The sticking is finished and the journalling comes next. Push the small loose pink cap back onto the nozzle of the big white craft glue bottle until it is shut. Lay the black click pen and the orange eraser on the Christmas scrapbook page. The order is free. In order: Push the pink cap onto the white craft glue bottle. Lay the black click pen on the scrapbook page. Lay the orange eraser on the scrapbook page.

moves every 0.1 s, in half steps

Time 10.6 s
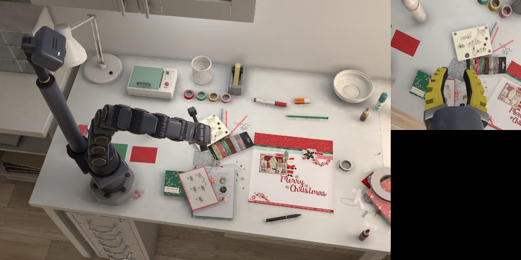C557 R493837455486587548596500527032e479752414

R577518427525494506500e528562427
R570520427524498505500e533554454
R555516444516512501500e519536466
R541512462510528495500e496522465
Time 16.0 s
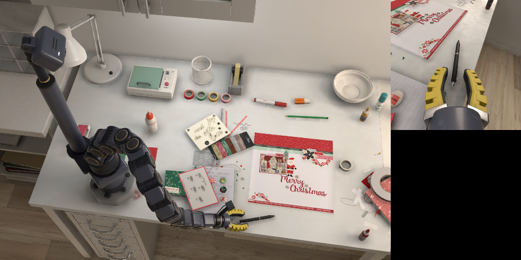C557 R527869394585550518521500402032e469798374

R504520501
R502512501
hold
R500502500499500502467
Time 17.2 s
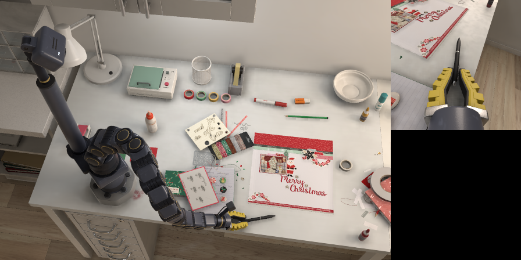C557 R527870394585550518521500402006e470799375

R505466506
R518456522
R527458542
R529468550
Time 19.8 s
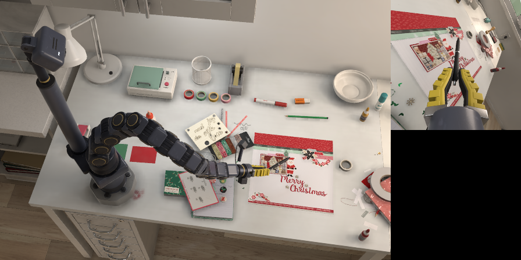C557 R548853435585546524550441436006e488786407

R520490546472480489500
R520490546470482489500
R518490543470482489500
R519490541470480489500
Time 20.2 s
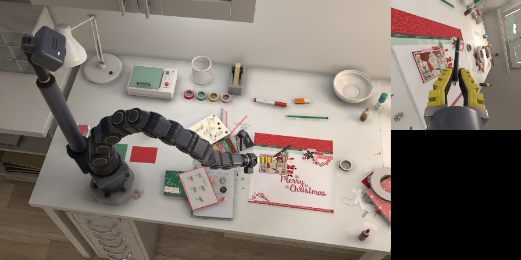C557 R552851444586545526552425459006e493784417

R517490539470482489500
R518490543470482489500e507498538
R520490544470482489500e502500534
R520490544470482489500e502500536
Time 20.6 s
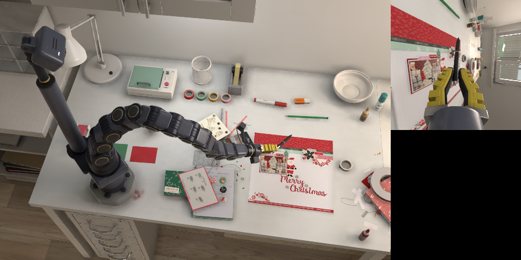C557 R556849454586543528548414484006e495783426

R518492545470482489500e501502538
R520490546470480489500e502502540
R522490544470482489500e500502542
R520490546470482489500e499504546
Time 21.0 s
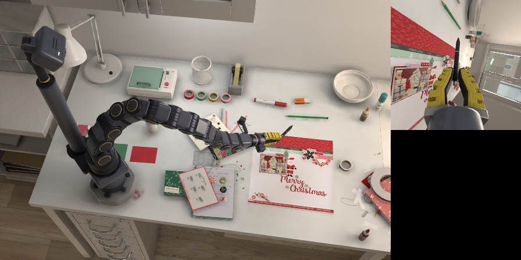C557 R560847464585542531541410511006e495784434

R520492546471482487500e497506545
R520492546471482487500
R520490546469484486500
R520490546469484484500
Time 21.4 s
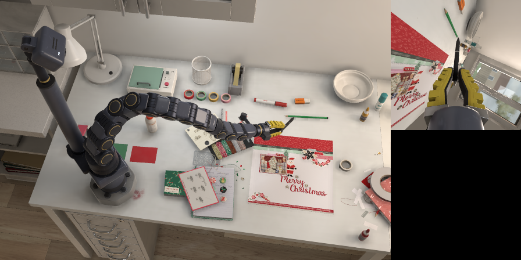C557 R565845474585541533528411537006e495785444

R518494545471482487500
R517496541471482487500e497512545
R517496541471482487500
R517496541471484487500
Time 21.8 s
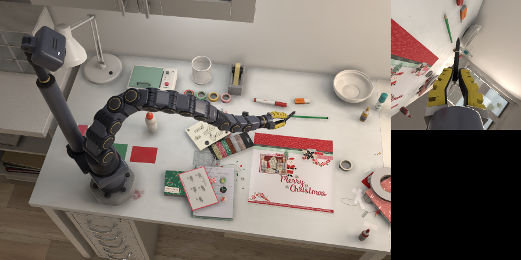C557 R569844482585540535513420558006e495787454

R518494545471484487500
R518498545471484487500
R520498544469482484500
R519500548469482484500
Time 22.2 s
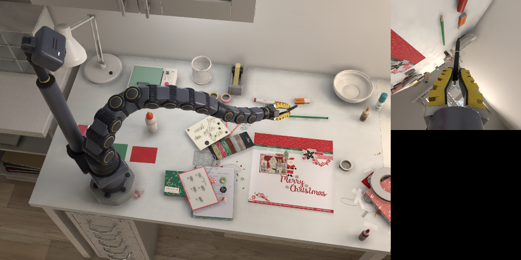C557 R573844492584539538496435576006e496790464

R521500548472484483500
R520500550471484485500
R521498548471484485500
R521504548471484485500
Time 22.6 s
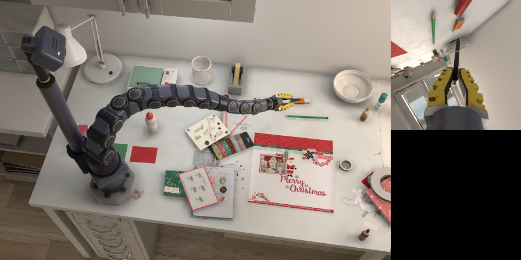C557 R577844503584537540479454586006e496796473

R521500548472484483500
R516504545473486486500
R516500536477488487500
R513502531480490490500
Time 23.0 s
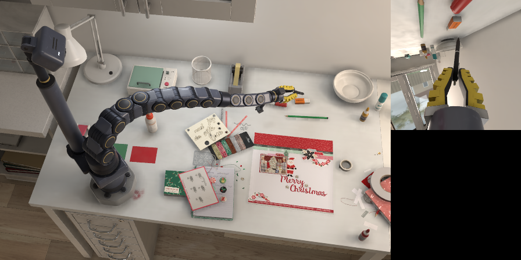C557 R581844512584536542466474590006e498803478

R511502524484492491500
R507502517487494494500
R505500512491494495500
R504498507
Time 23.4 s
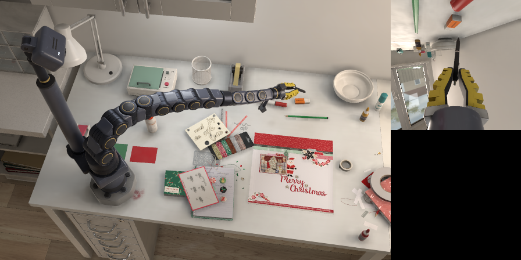C557 R583844516583536543461484590006e499805479

hold
hold
R499500502
R499500502
hold
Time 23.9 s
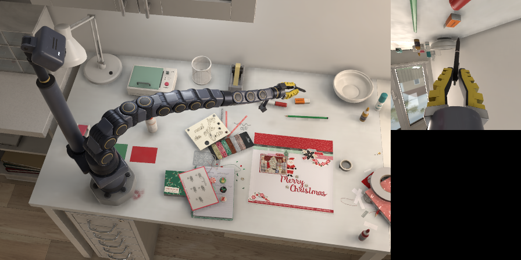C557 R583844516583536543461483590006e500806479

R500502500
R502516499
R503528497499502502500
R502532499
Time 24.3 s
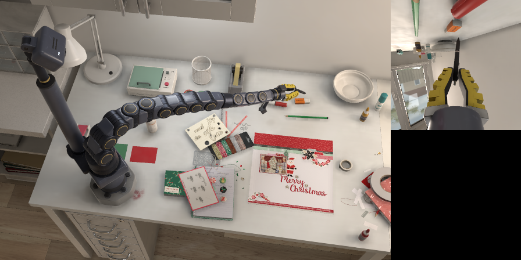C557 R583848516583536542461483591006e500809479

R501528498
R497518495
R496508493
R495504490
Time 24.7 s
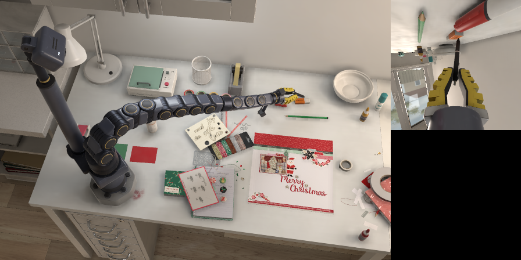C557 R583852514583537542462483591006e500812478

R494502486
R490500486498500499500
R490500484
R495502490
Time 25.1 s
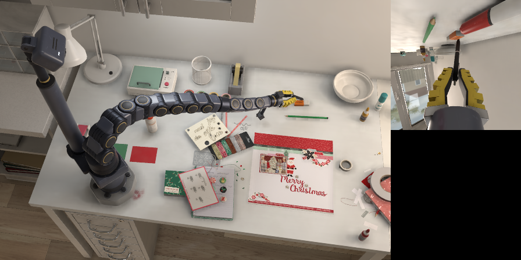C557 R581852511583537541462484591006e498811478

R498502493
hold
hold
hold
R496498493e501488496
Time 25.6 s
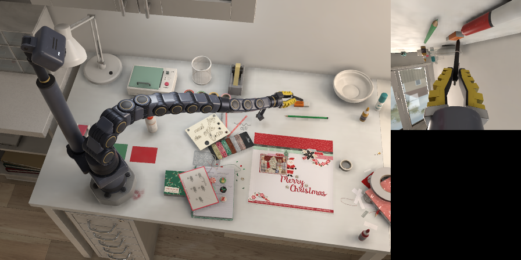C557 R581852511583537541462484591006e497811478

R492498485500502500500
R491498483
R491502483499502502500
R493502489
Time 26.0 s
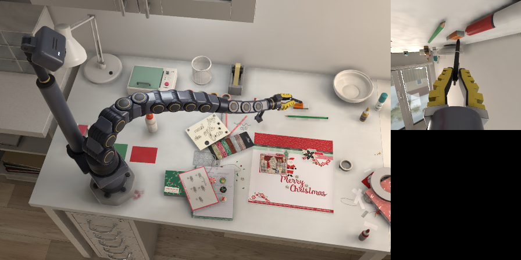C557 R579852507584537540463484591006e496808477

R497502495
hold
R501500498
hold
hold
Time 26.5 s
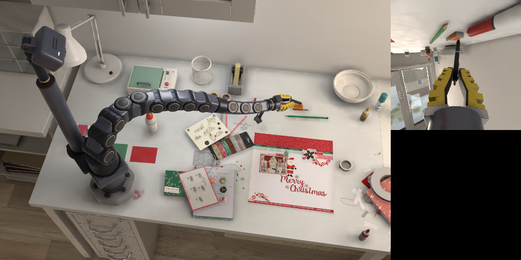C557 R578852507584537540463484592006e496808477

R491498501499502502500
R482498503499504504500
R479496500499504504500
R483498495
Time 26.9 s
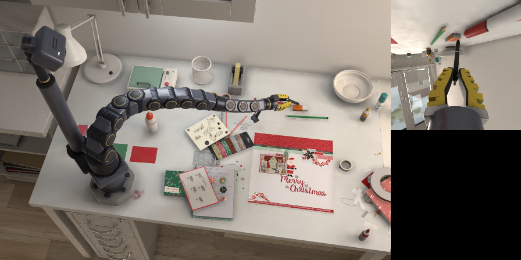C557 R575852507584539538465484592006e493806479

R487498488
R489498488
R498488493
R511480503
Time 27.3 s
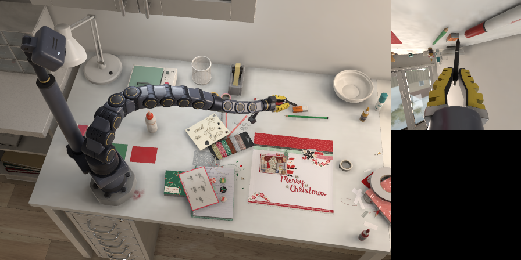C557 R573850505584539538465484592006e492803478

R531484501499504502500
R545494497
R546500493500504500500
R542500494
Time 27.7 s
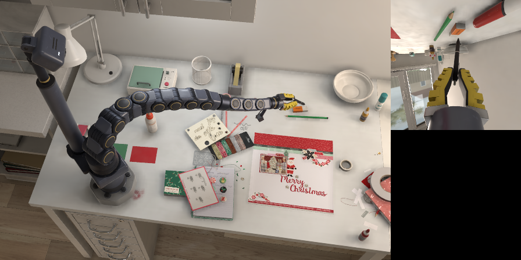C557 R582848504584540536468484593006e498804476

R535498496500502500500
R524498497
R513500498
hold
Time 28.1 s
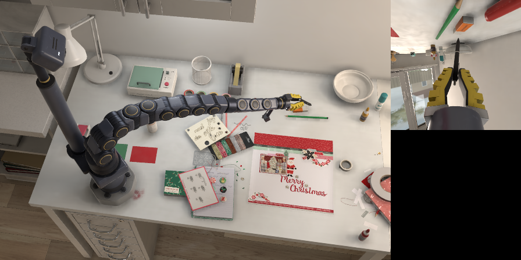C557 R587848504585540535469484594006e503806473

hold
hold
R498508501499500502500
R496518501
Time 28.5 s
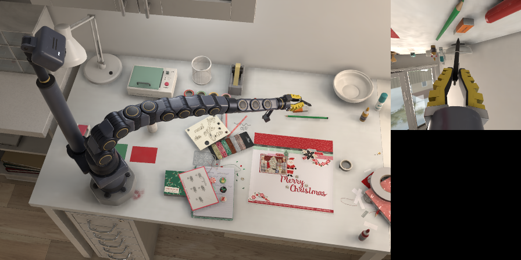C557 R587849504584541535469484594006e504806473

R488514498498498501500
R480504498497498503500
R477498499498500506500
R478498497
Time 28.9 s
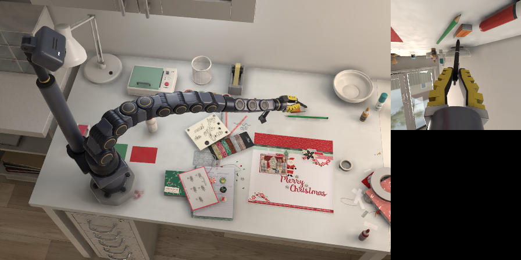C557 R583850503583544535469484594006e501804474

R478498497499500504500
R478498497499500504500
R480498498499500504500
R482498499499500504500
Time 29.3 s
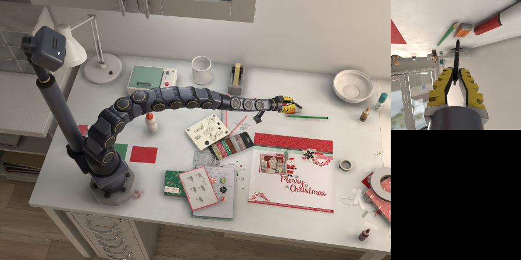C557 R578850503582546534469484594006e498801475

R489498501
R496498499
hold
hold
hold
